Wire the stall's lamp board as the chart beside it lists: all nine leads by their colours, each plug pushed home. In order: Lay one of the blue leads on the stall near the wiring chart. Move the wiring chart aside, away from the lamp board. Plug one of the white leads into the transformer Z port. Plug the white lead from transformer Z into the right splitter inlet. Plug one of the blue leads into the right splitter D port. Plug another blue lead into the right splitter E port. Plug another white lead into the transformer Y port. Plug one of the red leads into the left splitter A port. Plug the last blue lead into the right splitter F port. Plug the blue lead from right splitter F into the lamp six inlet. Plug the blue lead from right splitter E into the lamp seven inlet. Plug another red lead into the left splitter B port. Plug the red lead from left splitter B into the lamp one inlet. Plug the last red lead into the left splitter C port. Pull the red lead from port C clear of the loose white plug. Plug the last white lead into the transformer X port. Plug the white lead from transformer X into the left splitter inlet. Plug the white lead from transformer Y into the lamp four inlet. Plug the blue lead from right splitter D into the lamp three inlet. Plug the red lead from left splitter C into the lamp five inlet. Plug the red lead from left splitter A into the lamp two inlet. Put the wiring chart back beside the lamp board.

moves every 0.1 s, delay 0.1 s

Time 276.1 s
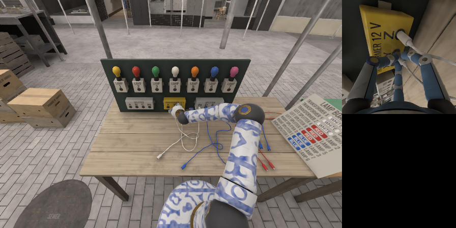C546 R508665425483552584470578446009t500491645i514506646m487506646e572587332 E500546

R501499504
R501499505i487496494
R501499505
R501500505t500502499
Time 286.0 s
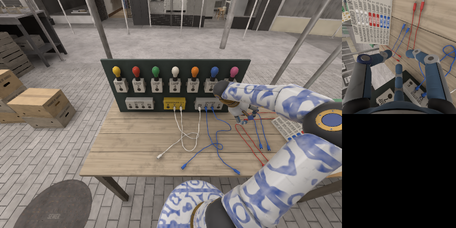C546 R604626363567574493432565535036t500474647i523513647m478513646e585554294 E500546

R545551494491531511500e518540536
R543556489489532509500e515545538
R540558485488532506500e512550539
R534557482487530503500e507554537
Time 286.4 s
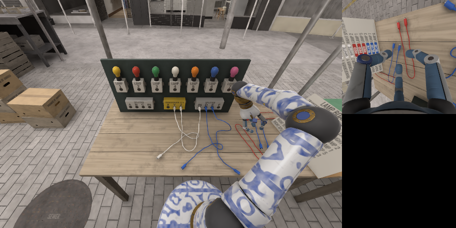C546 R622649358544578455444563554036t500474647i523513647m478513646e591573310 E500546

R528553481487527499500e502555535
R523547482488523496500e496553532
R518538484489520494500e493551528
R513530488490516493500e489548523
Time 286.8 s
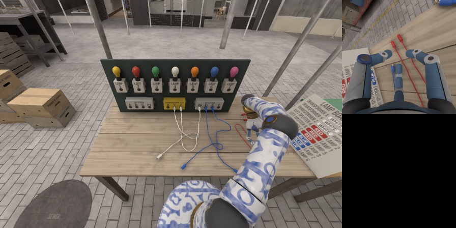C546 R631668350525567430467574559036t500474647i523513647m478513646e591596323 E500546

R509523492492512492500e488542518
R506517495494508492500e489535515
R503511497496505493500e492524509
R501507499497503495500e492517506
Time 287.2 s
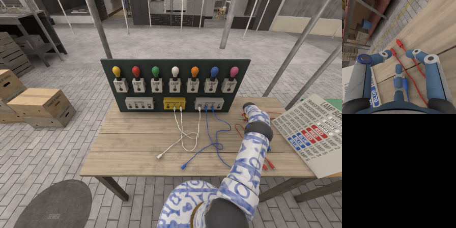C546 R634675347520558421482581555036t500474647i523513647m478513646e586611329 E500546

R501504500
hold
hold
hold
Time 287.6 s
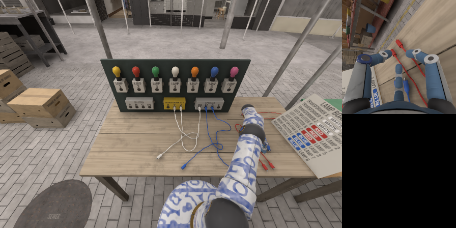C546 R634676347521556420485583554036t500474647i523513647m478513646e585614330 E500546

R504506483
R508513465
R510516456500501500500
R509516460
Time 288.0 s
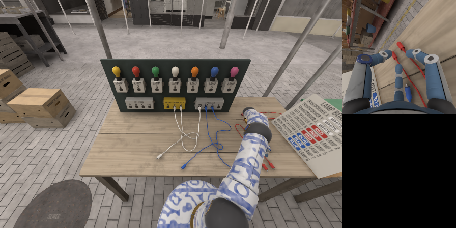C545 R637681336521555419486583554036t500474647i523513647m478513646e591604325 E500546

R506510475501501500500
hold
R500500499
hold
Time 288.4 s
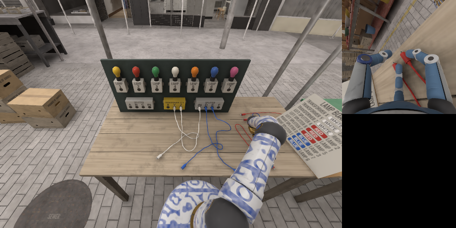C546 R638683329520556420486583554036t500474647i523513647m478513646e593601322 E500546

hold
R499501501500502500500
R498504501500503500500
R498508500
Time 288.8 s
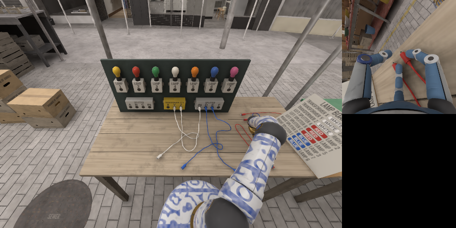C546 R638684330519556419487583555036t500474647i523513647m478513646e593603323 E500546

R499511500500501500500
R500511500
R500511500
Rm500503501
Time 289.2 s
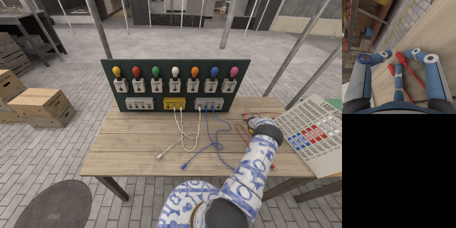C546 R638687330518556419488583555033t500474647i523509646m478509645e594606323 E500546

Rt500505500i496503501m504503501
hold
Rt500505500i495505502m504504502
R501504498t500505500i495504502m504504502
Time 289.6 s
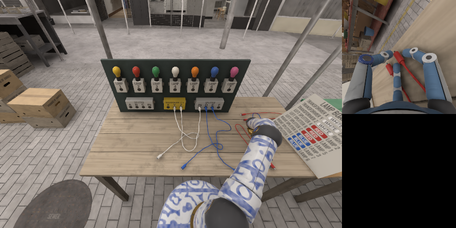C546 R638688330518556419488583555026t500478647i520504645m480505645e594606323 E500546

Rt500505500i495504502m505504502
Rt500505500i494504501m505504501
Rt500505500i494503501m506504501
Rt500505500i494503501m506503501
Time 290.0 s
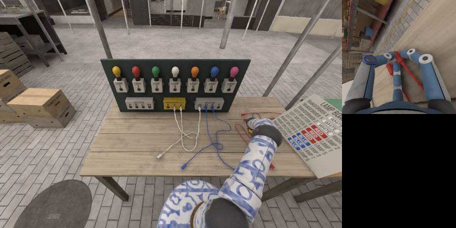C546 R638688330518556419488583555015t500484647i515502646m485503646e594607323 E500546

Rt500501499i497505500m502505500
Rt500503498i495503498m505503498
R500499499
R500491499m505503499
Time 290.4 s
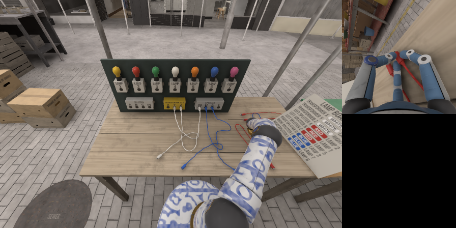C546 R638688330518556419488583555013t500486646i514503646m486503645e594606323 E500546

R500479500m504502499
R500467500
R500461500
R501459500
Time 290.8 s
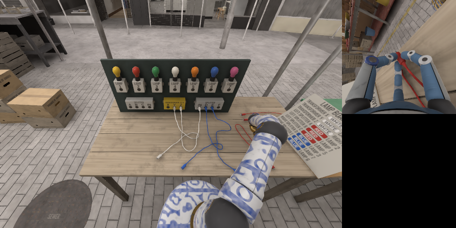C546 R638674330518556419488583555013t500488645i514506646m485506646e593597321 E500546

R501459500
R500459500
R500468500
R500484500
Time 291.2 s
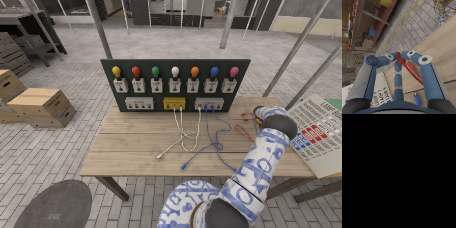C546 R638660330518557419488582555013t500488645i514506646m485506646e591586319 E500546

R500496500
hold
hold
hold
R500499501499499500500
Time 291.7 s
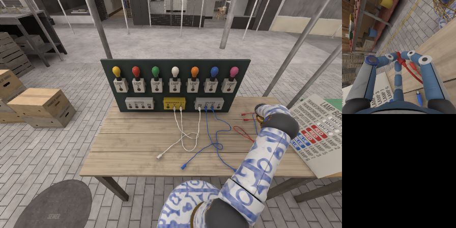C546 R638660329518556419488583555013t500488645i514506646m485506646e591586319 E500546

R500493505499497500500
R499481513498492499500
R498466523496485499500
R495451532494479498500
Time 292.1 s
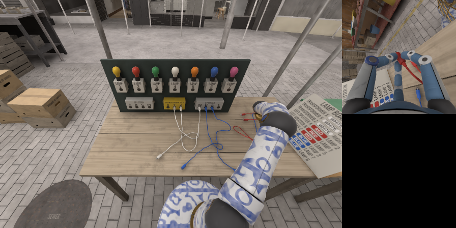C546 R638649336530552420481585549013t500488645i514506646m485506646e587583321 E500546

R490436541493473496500e460469510
R483422546492468494500e450460506
R474412548491466493500e445455498
R467407544491465491500e445452487
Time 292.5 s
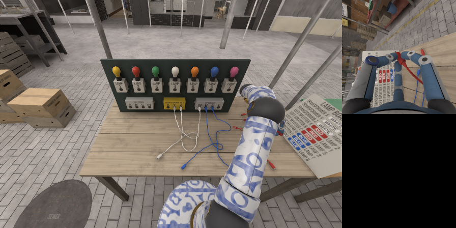C546 R632621353562542434471591531013t500488645i514506646m485506646e569568322 E500546

R460404539492465490500e445450476
R453402532493465488500e447451465
R449402524494466487500e451453454
R447404515496468487500e458458445
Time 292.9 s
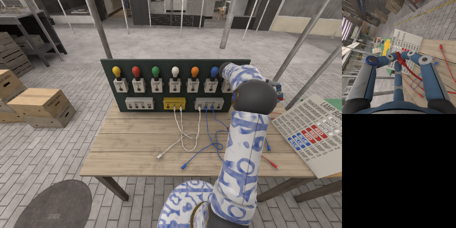C546 R612576369594523475478597505013t500488645i514506646m485506646e547547308 E500546

R446407505498469486500e466463438
R447412496499471486500e476470432
R451419488500473486500e486476431
R457427482501476487500
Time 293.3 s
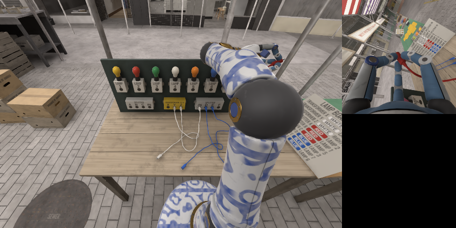C546 R591540368599504515496600499013t500488645i514506646m485506646e536534281 E500546

R463436477503478488500
R469445475504481490500e512495442
R476454475504484491500e518500451
R483465478503487492500e521502460
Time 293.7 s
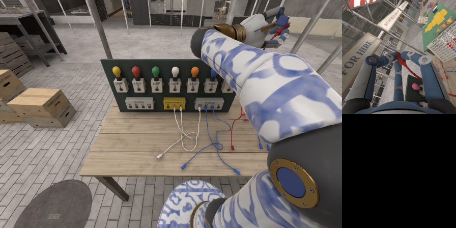C546 R579518358591490540509599504013t500488645i514506646m485506646e541531257 E500546

R489473481503489493500e520504468
R493480485502492495500e517504476
R496487490502495497500e512503485
R498494495501497498500
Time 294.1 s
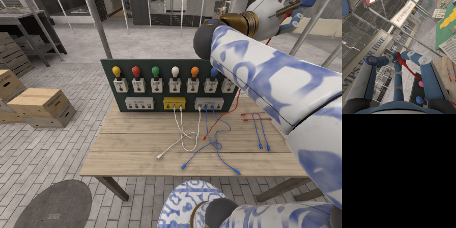C546 R576511353586484548514599508013t500488645i514506646m485506646e548533247 E500546

hold
hold
hold
hold
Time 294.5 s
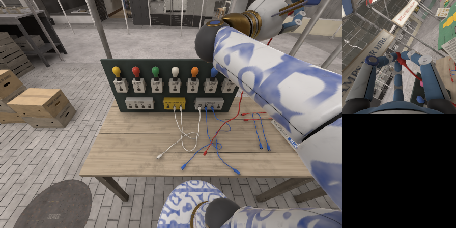C546 R576511352585483549515598508013t500488645i514506646m485506646e548533246 E500546

hold
B500503500
B500509500
B500516500
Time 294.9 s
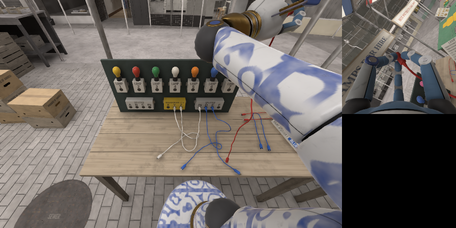C546 R576511352585483549515598508013t500488645i514506646m485506646e548533246 E500546

B500522500
B500528500
B500534499
B500539499
